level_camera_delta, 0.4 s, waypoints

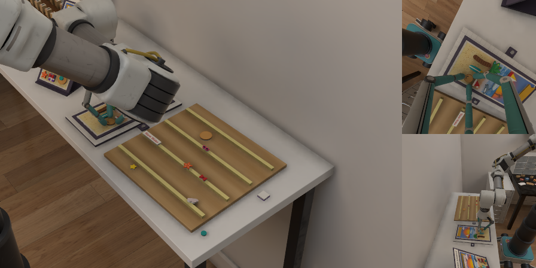R -228 900 1120, 0 100 0, 76 0 65, 24, tips 0 -18 199, 16 9 199, -16 9 199. Base. Camera 925, 0 65 76, 100 0 0

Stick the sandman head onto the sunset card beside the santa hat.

R500488500t500500500i500500500m501500500 B500500500
